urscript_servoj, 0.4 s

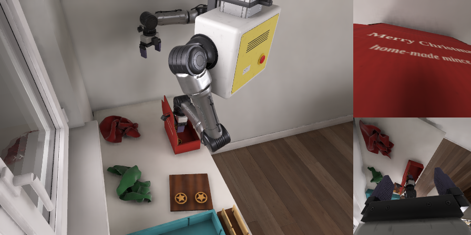R joints 75 19 -79 94 76 -96 73, 517 -26 448, 0 0 -100, 0 -100 0, 94. L joints -22 -9 -25 104 -23 -87 81, 237 55 115, 5 9 -99, 86 -52 -1, 51. Torso joints 684. Base. Camera -450 831 1117, 50 -55 -67, -74 -67 0
servoj([1.3061, 0.3333, -1.3857, 1.6430, 1.3260, -1.6822, 1.2729]) # right
rq_move(0) # right
servoj([-0.3808, -0.1516, -0.4345, 1.8238, -0.3930, -1.5192, 1.4081]) # left
rq_move(117) # left
set_torso([0.684])
set_base([0.000, 0.000, 0.0000])

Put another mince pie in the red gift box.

servoj([1.3043, 0.3331, -1.3863, 1.6425, 1.3253, -1.6806, 1.2728]) # right
servoj([-0.2306, -0.1667, -0.4688, 1.7028, -0.3529, -1.5594, 1.4644]) # left
rq_move(118) # left
set_torso([0.685])
set_base([0.000, 0.000, -0.0001])
